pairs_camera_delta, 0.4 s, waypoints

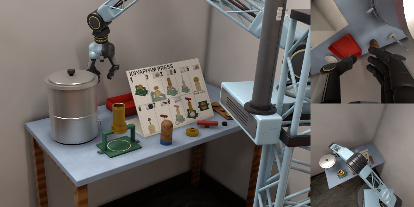R -239 -132 1730, -3 80 60, -100 1 -7, 30, tips 0 -28 176, 30 25 178, 0 26 178, -30 25 178. Camera 768, 3 -92 -38

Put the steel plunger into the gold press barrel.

position x=-32 y=+7 z=+30 rotation rx=+6.1 ry=-36.3 rz=-12.4 grip=+1 thumb thumb_x=+0 thumb_y=+0 thumb_z=+0 index index_x=+0 index_y=+0 index_z=+0 middle middle_x=+0 middle_y=+0 middle_z=+0 ring ring_x=+0 ring_y=+0 ring_z=+0
